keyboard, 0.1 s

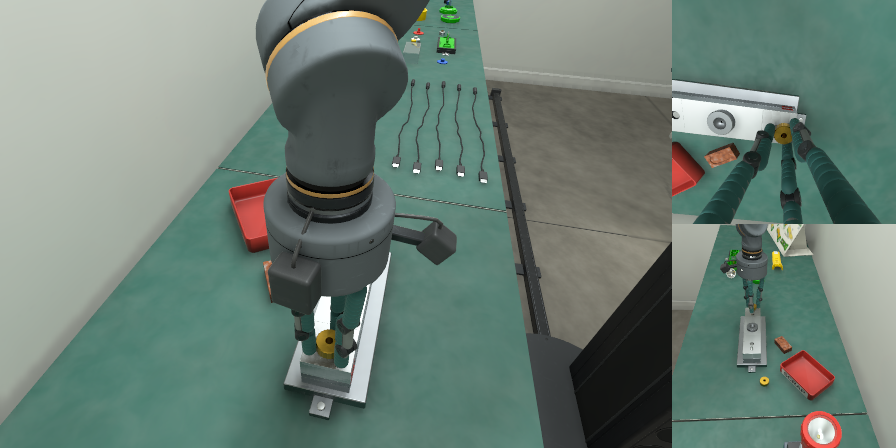R 0 375 234, 1 100 0, 60 -1 -80, 28. Camera 462, 1 66 75, 100 -2 0

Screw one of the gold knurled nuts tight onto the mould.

> e12 x8
